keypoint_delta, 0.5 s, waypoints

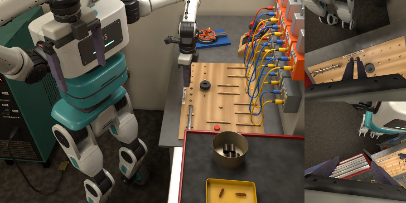R -222 504 698, 0 100 0, 63 0 77, 128. L 93 877 1103, 0 100 0, 31 0 95, 12. Base. Camera 954, -5 66 75, 100 7 0

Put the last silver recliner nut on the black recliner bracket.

R500500500500500500500500500 L554490662484500489515501511 B500500500
